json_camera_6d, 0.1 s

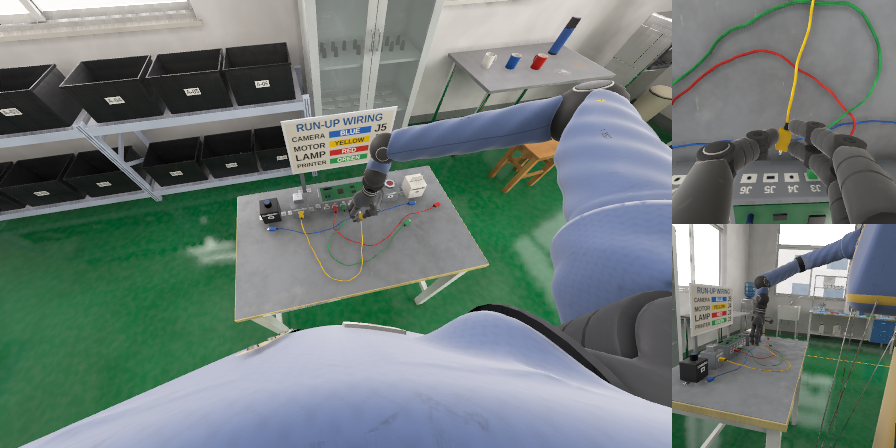R 110 -36 968, -8 47 88, -98 13 -16, 11, tips 0 -18 177, 15 15 178, -15 16 178. Camera 883, 0 -53 -85
{"arm": {"position": [0.110, -0.036, 0.968], "rotation": [0.187, 0.873, -0.450, -0.979, 0.129, -0.155], "gripper": 0.011, "thumb": [0.000, -0.018, 0.177], "index": [0.015, 0.015, 0.178], "middle": [-0.015, 0.016, 0.178]}}

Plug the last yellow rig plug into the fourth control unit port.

{"arm": {"position": [0.087, -0.047, 0.987], "rotation": [0.271, 0.822, -0.500, -0.959, 0.187, -0.212], "gripper": 0.000, "thumb": [0.000, -0.011, 0.174], "index": [0.015, 0.009, 0.176], "middle": [-0.015, 0.011, 0.176]}}
